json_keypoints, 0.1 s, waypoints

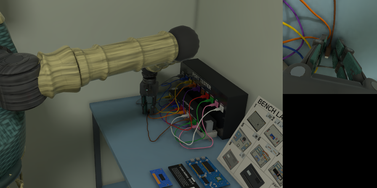R 829 -173 22, 0 0 -100, -27 96 0, 24. Base. Camera -471 -927 862, 76 47 -45, 53 -85 2
{"arm": {"points": [829.4, -172.8, 141.7, 835.2, -194.0, 21.7, 823.2, -151.7, 21.7]}, "base": [0.0, 0.0, 0.000]}

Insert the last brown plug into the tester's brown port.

{"arm": {"points": [829.9, -175.5, 141.3, 836.9, -195.4, 21.1, 823.1, -153.6, 21.5]}, "base": [0.5, 0.0, 0.000]}
